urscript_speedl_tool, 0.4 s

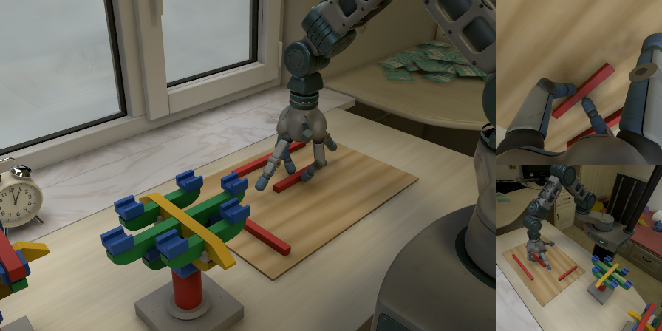R 117 539 897, 0 100 0, -70 0 71, 21, tips 0 -20 157, 124 0 138, 0 20 158, -124 0 138. Base. Camera 568, 0 51 86, 100 -1 0

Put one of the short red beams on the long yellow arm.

speedl(in_tool([0.000, 0.002, 0.011, 0.00, 0.00, 0.00]), a=5)
rq_move(255)
set_thumb([0.000, 0.007, 0.000])
set_index([0.000, 0.000, 0.000])
set_middle([0.000, -0.008, -0.002])
set_ring([0.000, 0.000, 0.000])
set_base([0.000, 0.000, 0.000])
